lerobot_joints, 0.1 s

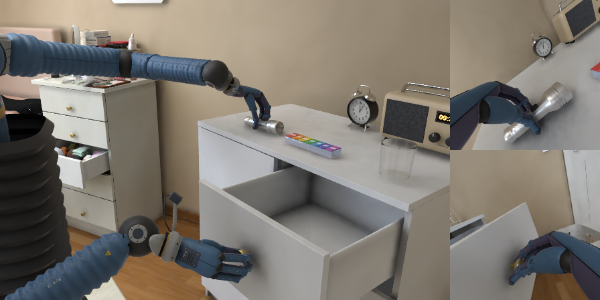R joints -5 22 1 128 -17 -53 114, 635 -376 66, 85 31 -42, 35 -94 0, 20, tips 15 21 145, 24 55 143, 6 56 143, -10 51 137. L joints 86 40 -82 102 30 -77 90, 873 152 217, 29 -8 -96, -91 -35 -24, 28, tips 15 -22 145, 23 -65 143, 6 -65 142, -10 -65 138. Torso joints 239. Camera 384 -1106 593, 26 90 -33, 96 -28 0
{"right_j1.pos": -5.0, "right_j2.pos": 22.3, "right_j3.pos": 1.0, "right_j4.pos": 127.9, "right_j5.pos": -16.7, "right_j6.pos": -52.9, "right_j7.pos": 113.8, "right_grip.pos": 17, "right_thumb_x.pos": 15.1, "right_thumb_y.pos": 20.8, "right_thumb_z.pos": 145.0, "right_index_x.pos": 24.1, "right_index_y.pos": 55.1, "right_index_z.pos": 143.1, "right_middle_x.pos": 5.9, "right_middle_y.pos": 56.0, "right_middle_z.pos": 142.8, "right_ring_x.pos": -10.3, "right_ring_y.pos": 50.7, "right_ring_z.pos": 137.5, "left_j1.pos": 85.9, "left_j2.pos": 39.7, "left_j3.pos": -82.1, "left_j4.pos": 102.1, "left_j5.pos": 30.4, "left_j6.pos": -77.5, "left_j7.pos": 89.9, "left_grip.pos": 24, "left_thumb_x.pos": 15.1, "left_thumb_y.pos": -21.8, "left_thumb_z.pos": 144.9, "left_index_x.pos": 23.0, "left_index_y.pos": -64.8, "left_index_z.pos": 142.7, "left_middle_x.pos": 6.1, "left_middle_y.pos": -64.7, "left_middle_z.pos": 142.2, "left_ring_x.pos": -10.5, "left_ring_y.pos": -64.7, "left_ring_z.pos": 138.1, "t1.pos": 239.0}

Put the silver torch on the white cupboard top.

{"right_j1.pos": -4.9, "right_j2.pos": 22.5, "right_j3.pos": 1.1, "right_j4.pos": 127.8, "right_j5.pos": -16.4, "right_j6.pos": -52.8, "right_j7.pos": 113.8, "right_grip.pos": 4, "right_thumb_x.pos": 18.9, "right_thumb_y.pos": 47.8, "right_thumb_z.pos": 143.8, "right_index_x.pos": 19.2, "right_index_y.pos": 37.1, "right_index_z.pos": 134.1, "right_middle_x.pos": 6.0, "right_middle_y.pos": 49.2, "right_middle_z.pos": 140.0, "right_ring_x.pos": -10.3, "right_ring_y.pos": 50.6, "right_ring_z.pos": 137.5, "left_j1.pos": 85.8, "left_j2.pos": 39.6, "left_j3.pos": -82.1, "left_j4.pos": 102.0, "left_j5.pos": 30.3, "left_j6.pos": -77.4, "left_j7.pos": 90.0, "left_grip.pos": 25, "left_thumb_x.pos": 15.1, "left_thumb_y.pos": -21.6, "left_thumb_z.pos": 145.1, "left_index_x.pos": 23.2, "left_index_y.pos": -65.0, "left_index_z.pos": 142.3, "left_middle_x.pos": 6.1, "left_middle_y.pos": -65.1, "left_middle_z.pos": 142.1, "left_ring_x.pos": -10.6, "left_ring_y.pos": -65.1, "left_ring_z.pos": 137.7, "t1.pos": 239.0}
